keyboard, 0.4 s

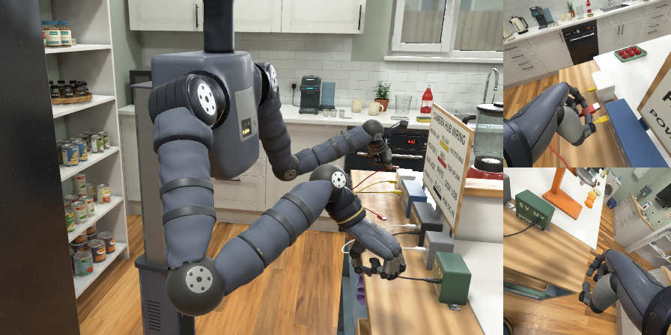R 253 469 757, 0 100 0, 95 0 -32, 4, tips 18 33 106, 18 61 108, 6 43 74, -10 40 66, -22 39 59. L 512 481 1505, 42 90 -4, -11 0 -99, 3, tips 19 -34 107, 18 -59 108, 7 -45 62, -11 -43 56, -22 -42 51. Base. Camera 607, 0 30 95, 100 -1 0

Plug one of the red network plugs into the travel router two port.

R> x1 L> a43 f58 s49 i1 e3 j4 x3 thumb 0 2 3 index 0 -2 3
